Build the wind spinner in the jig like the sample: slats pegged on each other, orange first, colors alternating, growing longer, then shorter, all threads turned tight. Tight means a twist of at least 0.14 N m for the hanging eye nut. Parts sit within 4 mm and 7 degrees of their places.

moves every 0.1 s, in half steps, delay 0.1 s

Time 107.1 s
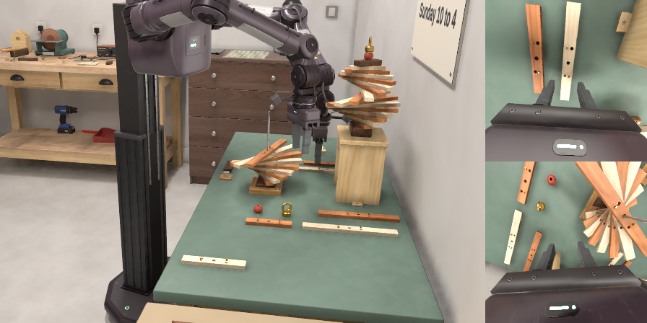C520 R544615586504600501468500595044e475513568 L566643655500600500486500401044e544529712

R528548408503534483500
R528552412502532485500
R526556416500532484500
R524560419499530486500
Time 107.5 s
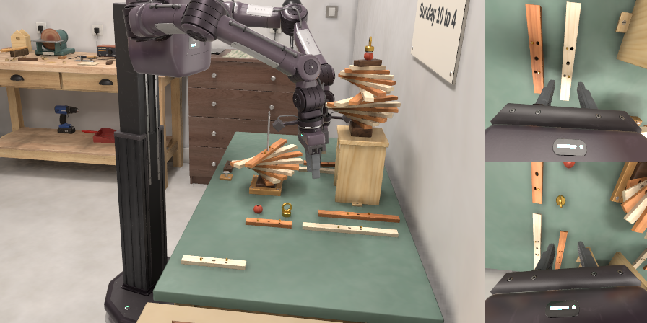C520 R551626566516599501493500600044e472524565 L567643655500600500486500401044e544529712

R519560428498526487500
R516556440499520490500
R512546456498514492500
R509534473499508495500
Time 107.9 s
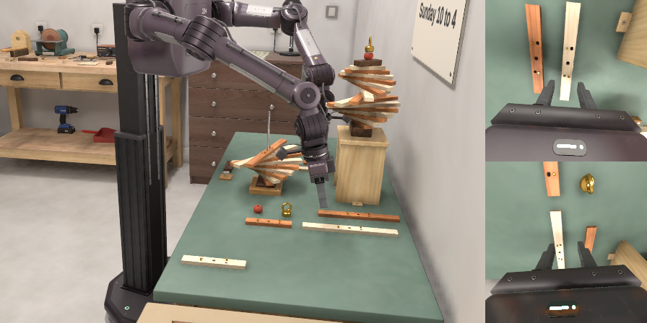C520 R556639550524597498511500599044e474535567 L567643655500600500486500401044e544529712

R503516490
hold
R498496503498500499500
hold
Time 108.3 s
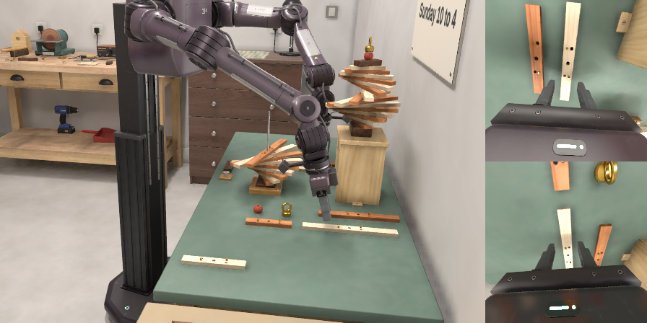C520 R557643547525597497514500599044e475537568 L567643655500600500486500401044e544529712

hold
hold
hold
R497496505
R499496506
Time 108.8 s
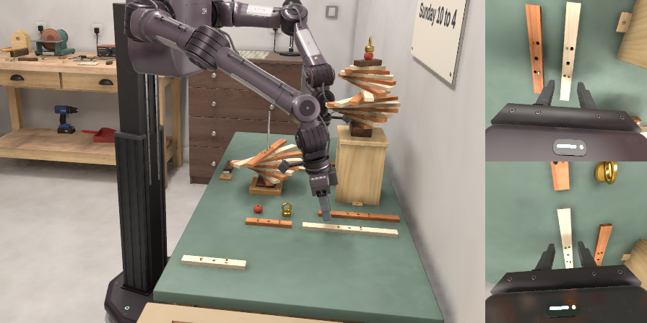C520 R557643547526597496514500599044e475537568 L567643655500600500486500401044e544529712

hold
hold
hold
R495514504
R495528504
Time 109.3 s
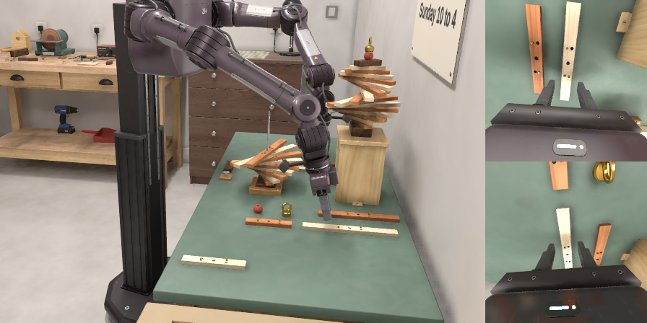C520 R557643547526597496514500599044e475538568 L567643655500600500486500401044e544529712

R496536502
R497532501
R495524504
R496512502500500500460
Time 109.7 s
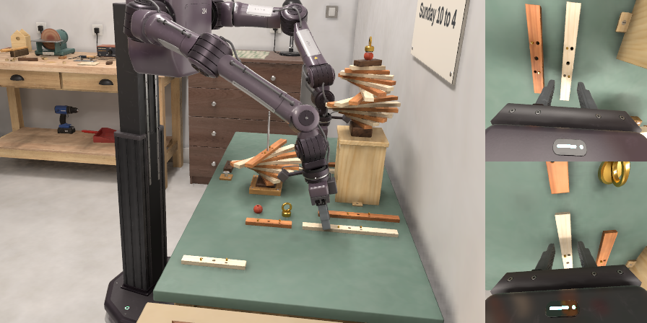C520 R557650548525597496514500599044e477543571 L567643655500600500486500401044e544529712

R496504502500500500460
R496500502500500500460
hold
R496496502500500500464
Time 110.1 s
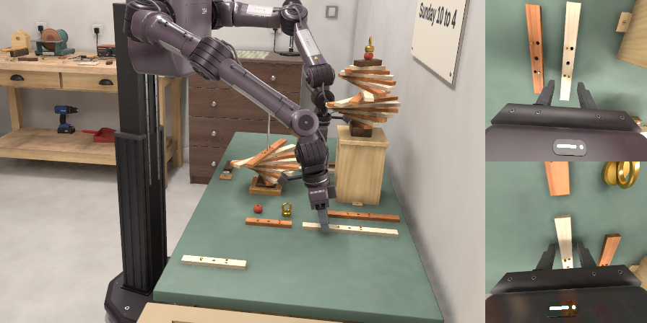C520 R557652548525597497514500599036e477545572 L566643655500600500486500401044e544529712

hold
R496494502
R493476505
R487454506498498499500
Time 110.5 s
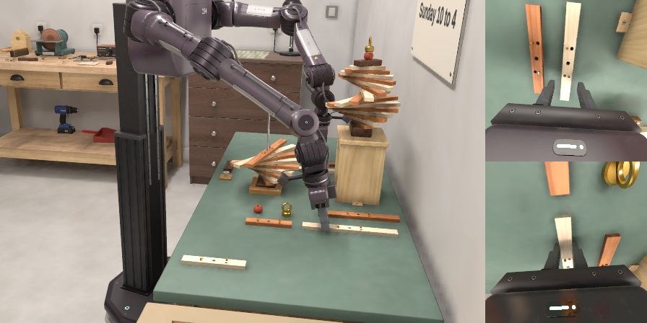C520 R557652548525597497514500599023e476543571 L567643655500600500486500401044e544529712

R475432511499492497500
R460418521500486496500
R447412527500482496500
R438412531500478496500e427436455
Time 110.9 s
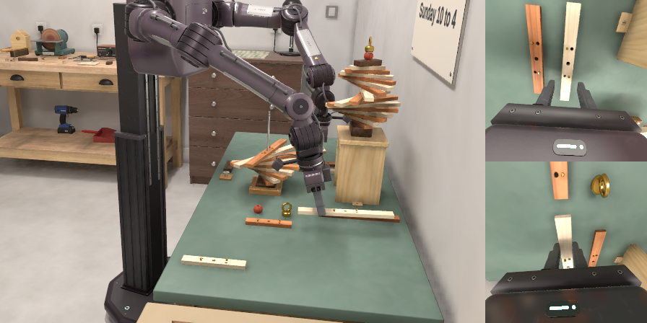C520 R551637551528596498506500600023e463530558 L567643655500600500486500401044e544529712

R436412535501476494500
R439412538502476492500
R440414544501470494500
R443416550501464494500
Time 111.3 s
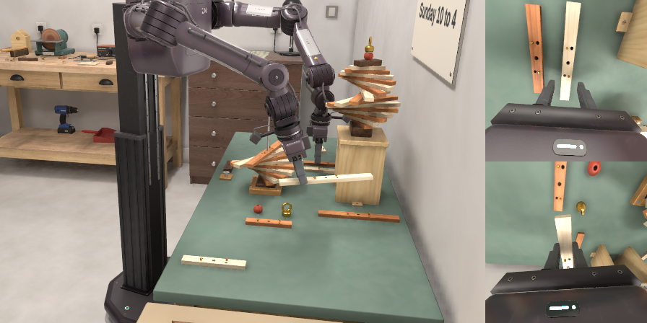C520 R539620557533595503491500600023e448521551 L566643655500600500486500401044e544529712

R446420561502456497500
R449424572500446500500e463472500
R457432582499436502500e490466506
R463440587497428505500
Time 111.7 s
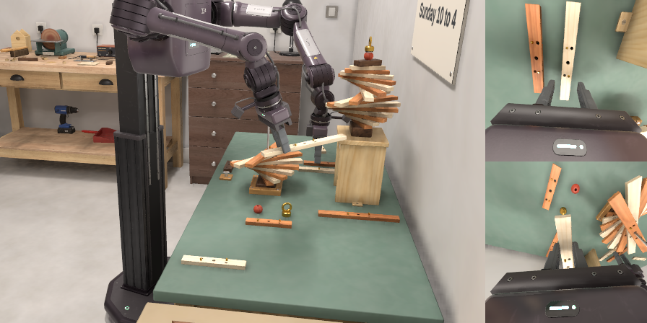C520 R525600571532593516453501588023e432513549 L566643655500600500486500401044e544530712

R471450590496424507500
R479456587496422507500
R483462585494424506500
R485468577493432505500e561456526
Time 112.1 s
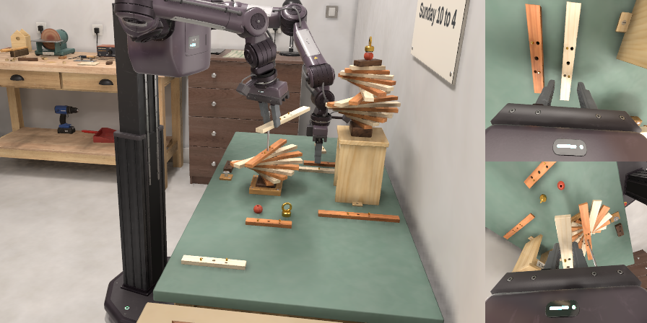C520 R520590590515595526413500549023e440506552 L567643655500600500486500401044e544529712

R489484563494448503500
R492500546495464501500
R493504524497482501500
R496500507
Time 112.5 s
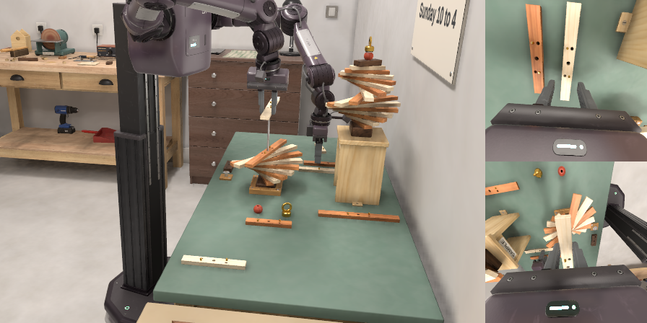C520 R518588602503597525401500515023e448501556 L567643656500600500486500401044e544529712

R497500501503500499500
hold
R499498502
hold
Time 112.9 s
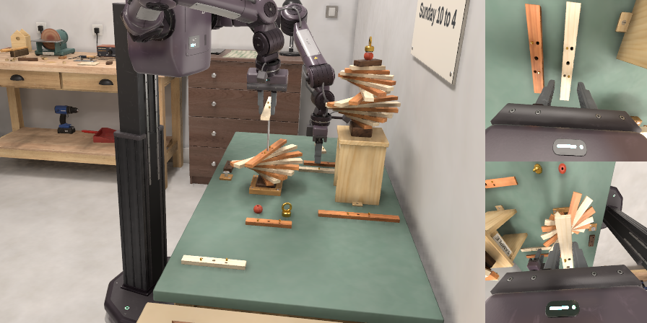C520 R517588602503597526401500514023e447501556 L566643655500600500486500401044e544529712

hold
R501500503
R501502503
R501504503
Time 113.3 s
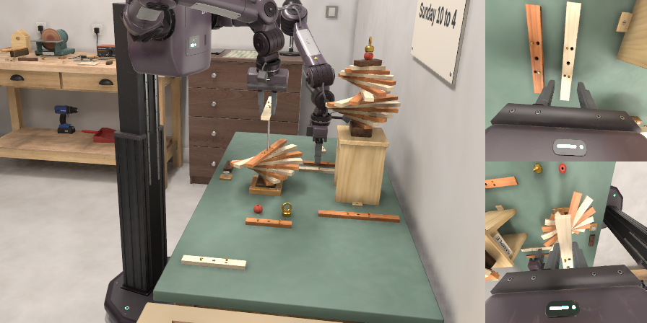C520 R518588602503597526401500514023e448501556 L567643655500600500486500401044e544529712

R499506502
R499508502
R499512502
R498528503
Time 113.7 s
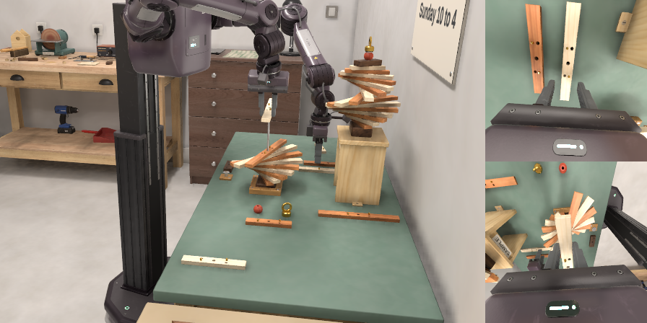C520 R518590602503597526401500514023e448502556 L567643655500600500486500401044e544529712

R498546503
R497564501
R499576502e525528501
R499574502e528526504
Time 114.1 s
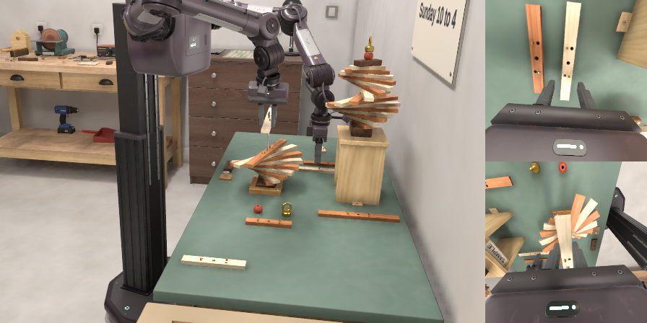C520 R518602602503597526401499514023e452508555 L567643655500600500486500401044e544529712

R496566502
R496554502
R498540503
R497526501
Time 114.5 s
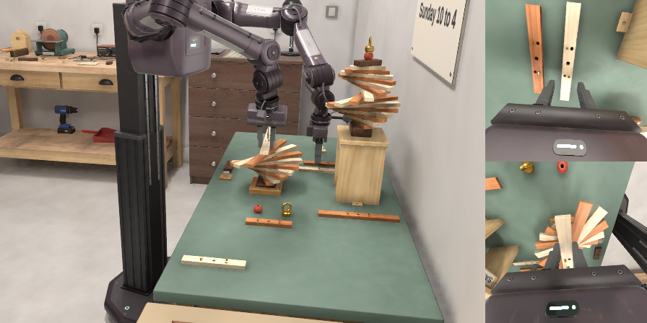C520 R518616602503597526401500514023e456513556 L567643655500600500486500401044e544529712

R499514502
R499510502e504518498
R499508502498500499521e502522497
R497506501
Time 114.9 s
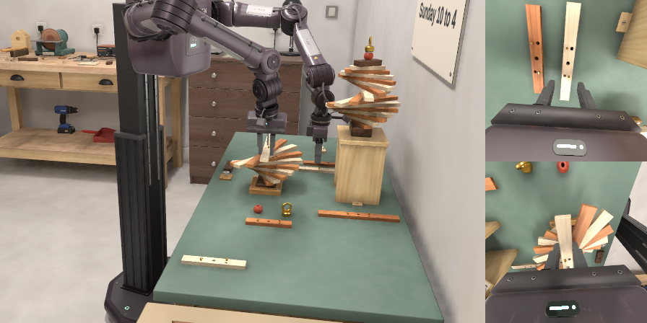C520 R518620602504597526401500514023e456517555 L567643655500600500486500401044e544529712

R497504501500500500500
hold
R498500503
hold
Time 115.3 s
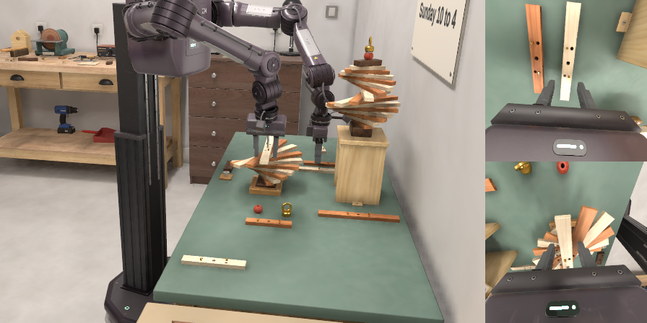C520 R518621602504597526401500514044e456517555 L567643655500600500486500401044e544529712

hold
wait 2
R503478499500502500500
R509460492500508500500
R527464474503522499500
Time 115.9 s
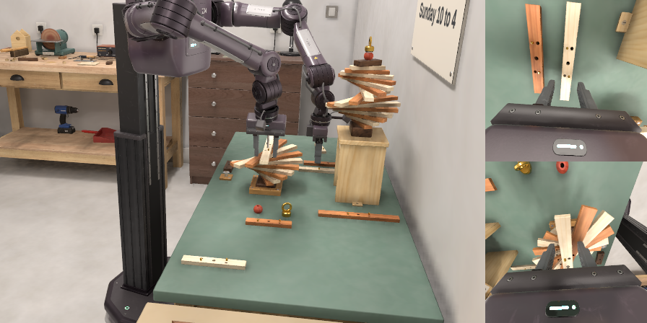C520 R519618601504597526401500516044e455516555 L567643655500600500486500401044e544529712

R546478457505538499500
R564496442506554497500
R578514434507564495500e512524503
R584528435507570495500e524532507
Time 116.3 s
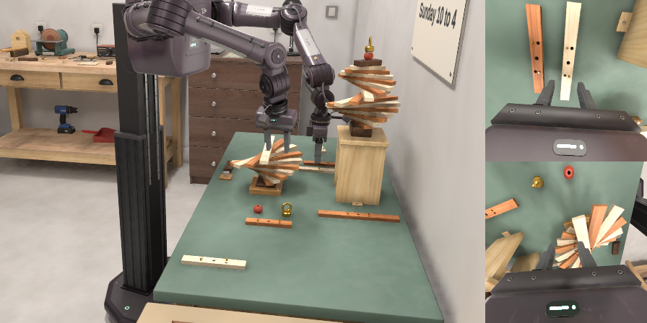C520 R528614593512596527409500541044e453518554 L566643656500600500486500401044e544529712

R583538440506572494500e531540511
R584546447505572491500e535548511
R583550453503572490500e542552520
R584554459503574490500e550554529
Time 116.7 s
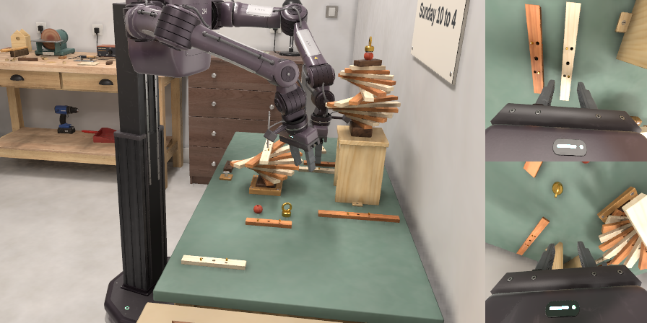C520 R547623579529593521443500582044e458526556 L567643655500600500486500401044e544529712

R582556462502574489500
R575554470500566488500
R564548477499554490500
R546540485499538495500
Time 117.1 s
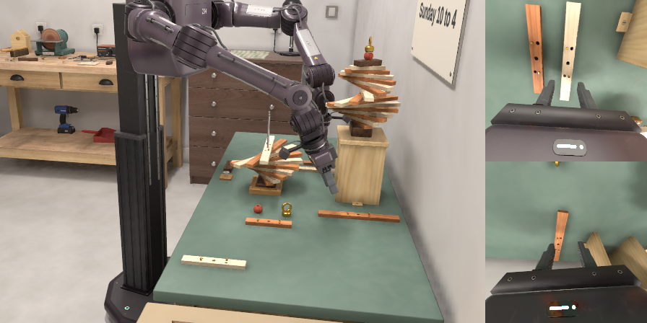C520 R567637569543590501499500600044e471540565 L567643655500600500486500401044e544529712

R530530492499522495500
R515516497499510497500
hold
hold
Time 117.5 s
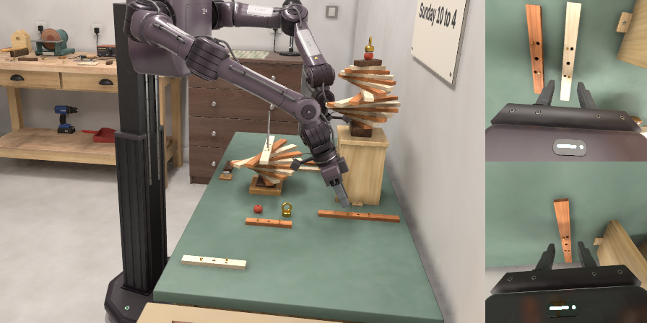C520 R574642567544589494514500599044e475545570 L567643655500600500486500401044e544529712

hold
R496512502
R497528501
R496536502
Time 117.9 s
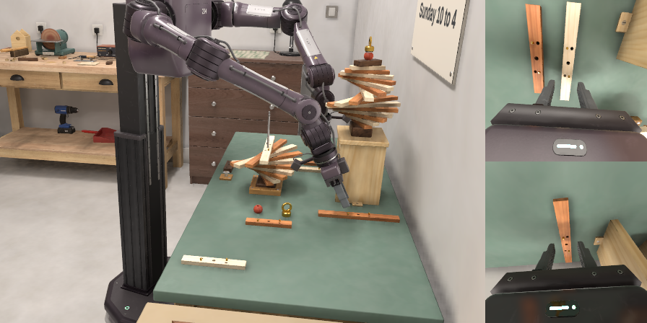C520 R573645567545589494514500599044e476547571 L567643655500600500486500401044e544529712

R496534502
R496524500
R496512502498500499460
R496504502498500499460
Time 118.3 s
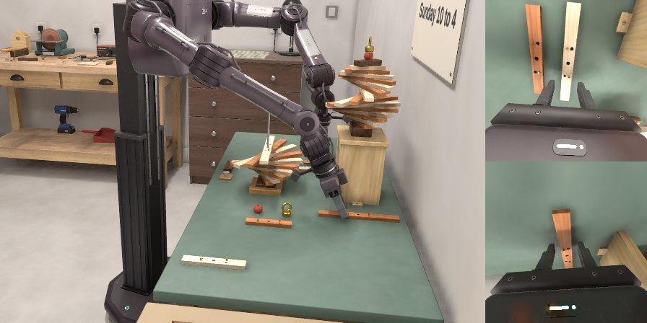C520 R573651567545589494514500599044e476550573 L567643655500600500486500401044e544529712

R496500502500500500460
hold
R497498501500500500460
hold
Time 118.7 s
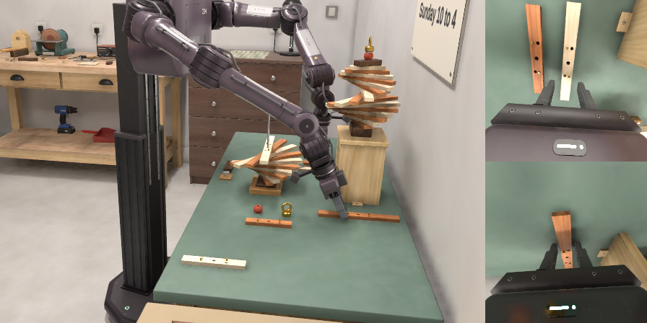C520 R573652567545589494514500599024e477550574 L567643655500600500486500401044e544529712

R496494502
R493478500500496500500
R487456499500494500500e487470479
R469438494500486500500e468454459
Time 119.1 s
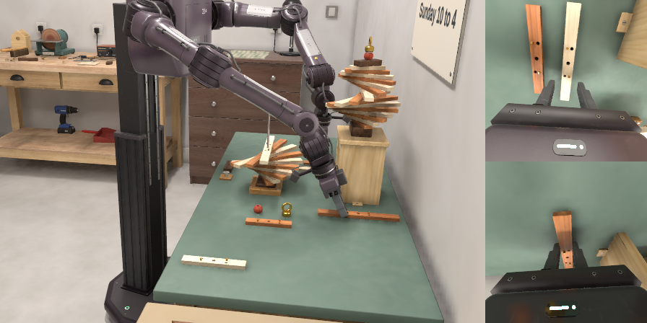C520 R573649567545589495512500599023e475547570 L567643655500600500486500401044e544529712

R450428490500478500500e450448446
R435424485501468498500e435446441
R426424485501462498500e429444447
R418426485500460500500e424448456
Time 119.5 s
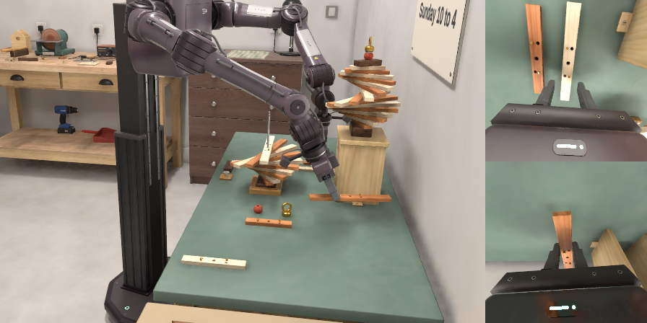C520 R561634564546589503493500600023e460534557 L567643655500600500486500401044e544529712

R418428490500458500500
R418426494501454498500
R418424501501450498500
R423420518503444499500
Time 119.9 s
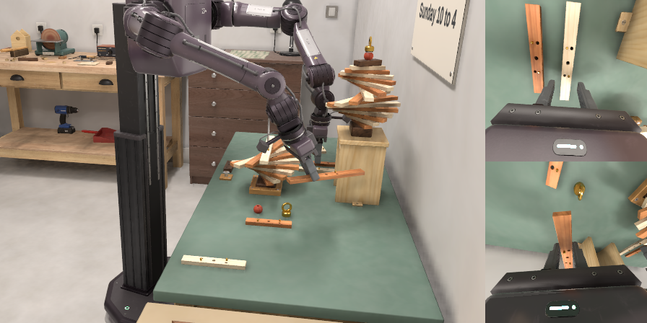C520 R546620561544588516465501594023e445527550 L566643655500600500486500401044e544529712

R429418535503438499500
R440418555504432498500
R451422573504428498500e502462504
R463428585504428498500e526462508
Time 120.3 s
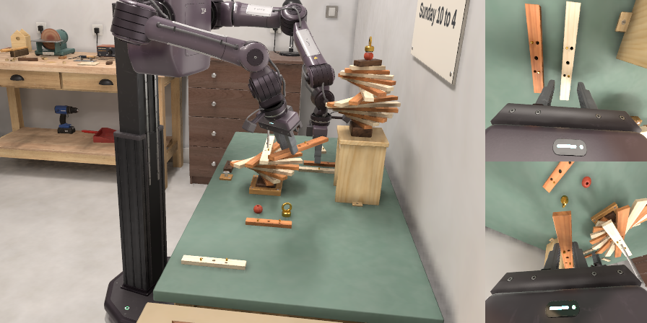C520 R530602568534587536427500568023e433520548 L566643655500600500486500401044e544529712

R471434594505430499500e541460512
R476446602504432500500
R482458603499436502500
R490472598493444500500
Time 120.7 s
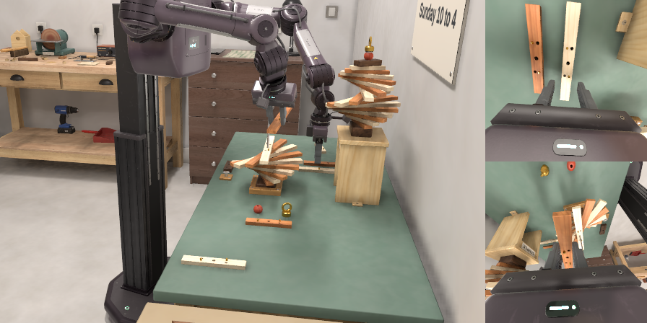C520 R523588590509586551401500516023e443510552 L567643655500600500486500401044e544530712

R494486587490454501500
R497502565491466499500
R498514543494480499500
R497512521498492499500
